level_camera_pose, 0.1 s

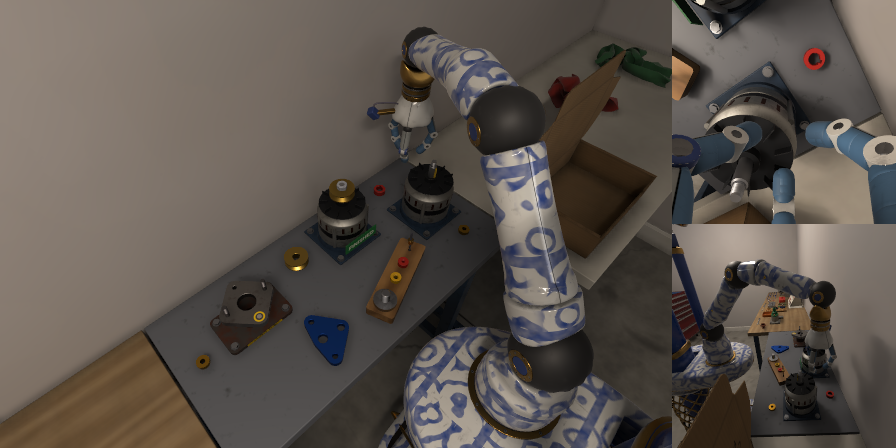R 159 654 777, 1 100 0, 37 0 93, 39, tips 0 -28 147, 24 14 146, -24 14 146. Base. Camera 836, -1 77 64, 100 2 0
R540663444501600500537500593039t500500500i500500500m500500500 B500500500

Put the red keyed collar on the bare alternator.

R532677449501600500495500600043t500499499i501501500m499501500
